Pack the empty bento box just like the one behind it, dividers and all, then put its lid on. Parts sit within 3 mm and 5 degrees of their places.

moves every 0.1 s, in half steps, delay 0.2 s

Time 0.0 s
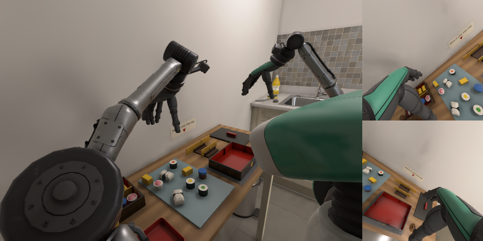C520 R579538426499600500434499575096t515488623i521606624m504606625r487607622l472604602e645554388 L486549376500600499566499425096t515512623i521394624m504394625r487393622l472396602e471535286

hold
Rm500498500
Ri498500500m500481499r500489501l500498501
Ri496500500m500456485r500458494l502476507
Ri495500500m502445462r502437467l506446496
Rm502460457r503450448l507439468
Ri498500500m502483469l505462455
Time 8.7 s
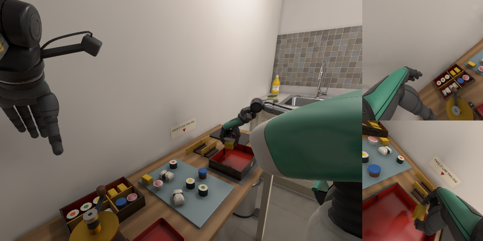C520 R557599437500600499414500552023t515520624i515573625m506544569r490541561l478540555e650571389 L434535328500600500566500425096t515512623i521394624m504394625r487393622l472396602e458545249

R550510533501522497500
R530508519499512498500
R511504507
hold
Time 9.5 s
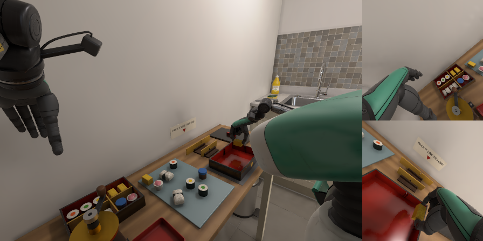C520 R570600445500600500427500568023t515520624i515573625m506544569r490541561l478540555e655574384 L434535328500600500566500425096t515512623i521394624m504394625r487393622l472396602e458545249

R503528501500502500500
R506552504498506501500
R506558504
R503548503501504502500t501503499i500497499
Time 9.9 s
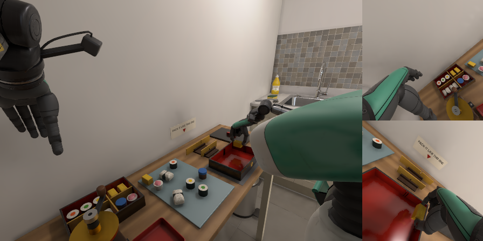C520 R570604446501600500427500569023t516520625i515573625m506544569r490541561l478540555e656574384 L434535328500600500566500425096t515512623i521394624m504394625r487393622l472396602e458545249

R500528500t500501500i500499500
Rt500499500i500501500
Rt500499500i500501500
Rt500498500i500502500
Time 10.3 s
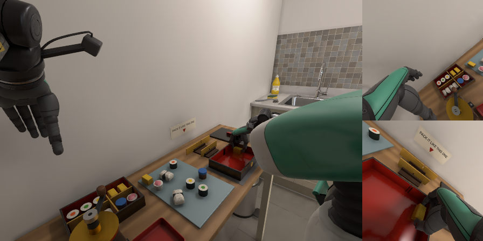C520 R571612446500600500429500570023t516520624i515573625m506544569r490541561l478540555e657575383 L434535328500600500566500425096t515512623i521394624m504394625r487393622l472396602e458545249

Rt500497500i500503500
hold
Ri500501500m500500502r500500502l500500502
Rt499500500m500500504r500499503
Rm500500504
Rm500500503r500500502l500500501
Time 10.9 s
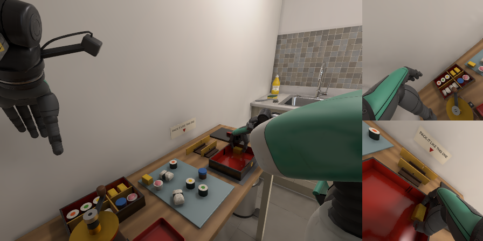C520 R571612446500600500429500570029t516517625i515577625m506544569r490541562l478540556e657575383 L434535328500600500566500425096t515512623i521394624m504394625r487393622l472396602e458545249

Rr500500502l500500501
Rm500500501
R502498499501500502500l501499502
R502494499510500511500
R503492497523500522500
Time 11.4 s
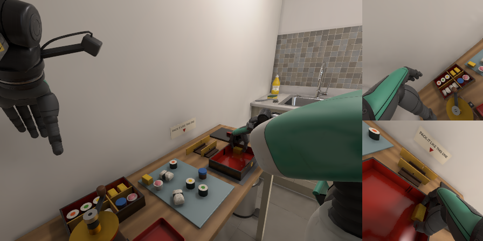C520 R571612446500600500429500570028t515517625i515577625m506544574r490540566l478540558e657575383 L434535328500600500566500425096t515512623i521394624m504394625r487393622l472396602e458545249

R501490497529500528500
R500490500530500530500
R499490503528500530500
R501492502527500527500
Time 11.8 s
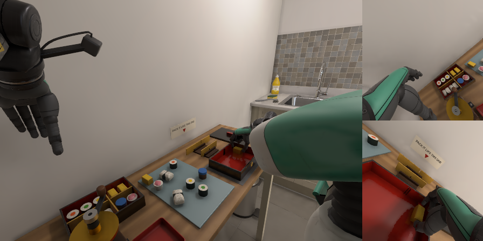C520 R570611447488598513430482569028t515517625i515577625m506544574r490540566l479539560e663577377 L434535328500600500566500425096t515512623i521394624m504394625r487393622l472396602e458545249

R501494502517500517500
hold
hold
hold
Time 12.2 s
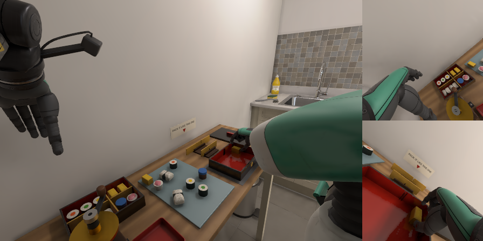C520 R570609448472592529435460564028t515517625i515577625m506544574r490540566l479539560e668579369 L434535328500600500566500425096t515512623i521394624m504394625r487393622l472396602e458545249

R500484500
R497468497
R484460485
R465464468497504499500
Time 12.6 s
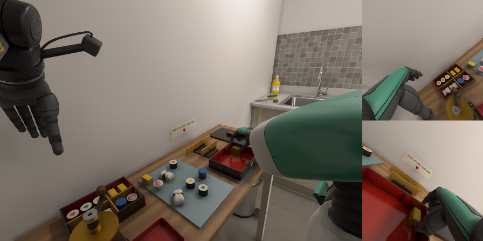C520 R570607448471591530436458564028t515517625i515577625m506544574r490540566l479539560e668579369 L434535328500600500566500425096t515512623i521394624m504394625r487393622l472396602e458545249

R443476448494510494500
R427490433490514491500
R418498427490518489500
R418498427488518490500
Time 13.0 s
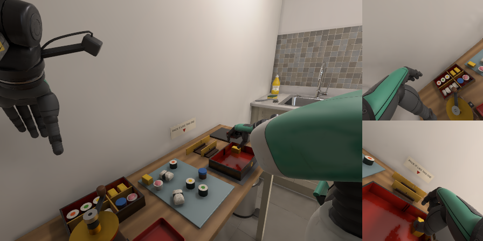C520 R563601442473592528437461567028t515517625i515577625m506544574r490540566l479539560e666578373 L434535328500600500566500425096t515512623i521394624m504394625r487393622l472396602e458545249

R418498427488518490500
R418498426486518490500e406468575
R418498426486518490500e395462568
R420498427486518490500e385458559
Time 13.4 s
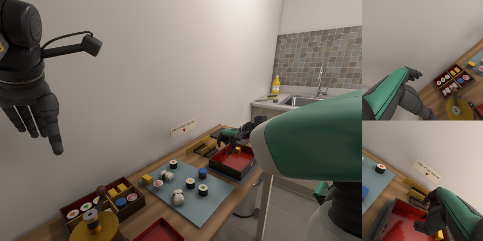C520 R545601425484596523444472578028t515517625i515577625m506544574r490540566l479539560e654574386 L434535328500600500566500425096t515512623i521394624m504394625r487393622l472396602e458545249

R420500427487518492500
R418500427487518492500
R418498427487518492500 L500498500
R420500427485518493500e371470513
